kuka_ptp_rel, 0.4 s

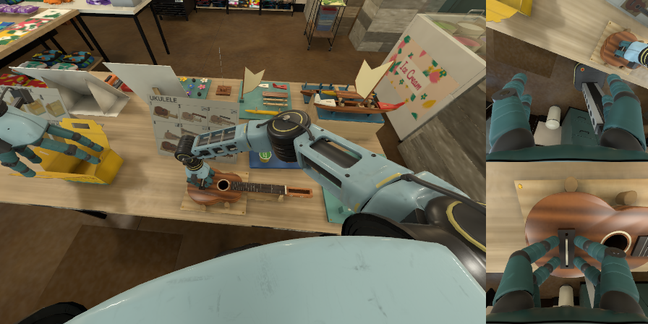R joints 73 -5 -108 62 -97 68 1, 449 70 875, 0 0 -100, -34 -94 0, 20, tips 19 -18 130, 19 18 130, -19 18 130, -19 -18 131. L joints 106 73 -90 111 -80 103 -52, 423 331 1182, 0 0 -100, 0 -100 0, 112, tips 19 66 131, 19 -66 131, -19 -66 131, -19 66 131. Torso joints 812. Base. Head -15 58. Camera 121 -15 1497, 51 -14 -85, -26 -97 0

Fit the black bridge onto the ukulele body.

R: PTP_REL {A1 -0.92, A2 -0.52, A3 -0.42, A4 -1.34, A5 -0.25, A6 -0.71, A7 -0.50}
R: GRIP(4.7)
